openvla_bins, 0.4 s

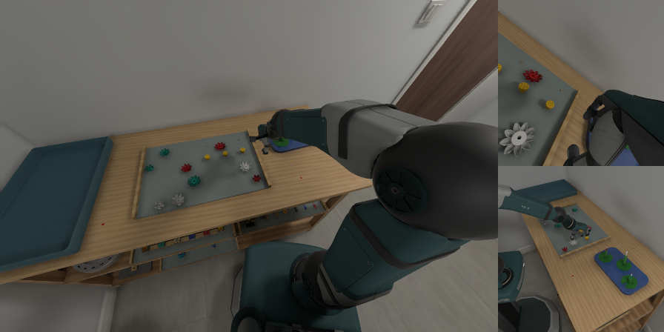R 54 -84 699, -7 61 79, -15 -79 60, 32, tips 16 14 108, 15 79 109, 6 44 74. Camera 615, 0 -61 -80

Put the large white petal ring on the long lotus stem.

94 168 146 129 116 109 86 128 128 128 128 128 128 128 128 128
